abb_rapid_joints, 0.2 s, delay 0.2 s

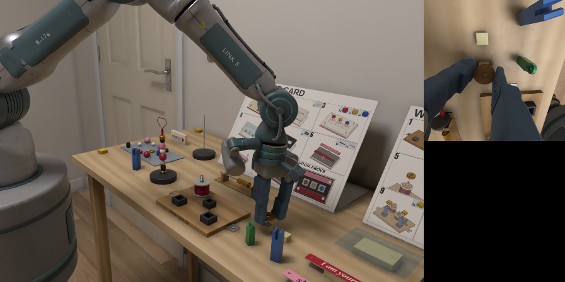R joints 28 46 89 -3 48 -117, 556 -293 838, -7 0 -100, -100 0 7, 32. Torso joints 148. Base. Camera 177 -872 1245, 38 87 -32, 92 -40 2
MoveAbsJ [28.3,46.2,89.1,-2.7,47.8,-116.7], vmax, fine, tool0;
g_MoveTo 31.6;
Set_torso [148.0];
Set_base [0.0,0.0,0.0];

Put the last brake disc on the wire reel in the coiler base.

MoveAbsJ [28.4,44.8,88.6,-2.6,49.7,-116.8], vmax, fine, tool0;
g_MoveTo 0.3;
Set_base [0.2,0.1,0.0];
